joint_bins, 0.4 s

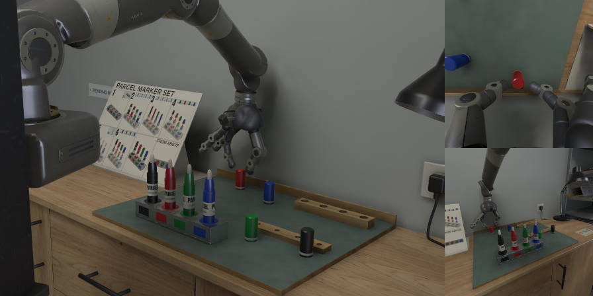R joints 16 69 4 52 -19 69 -98, 776 -168 87, 3 5 -100, 42 90 6, 42, tips 0 -34 176, 30 125 157, 0 32 178, -30 125 157. Torso joints 862. Base. Camera -653 -564 480, 93 29 -23, 31 -95 2

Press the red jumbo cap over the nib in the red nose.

128 134 128 126 129 124 129 51 128 131 128 128 128 128 128 125 128 128 128 128 128 128 128 128
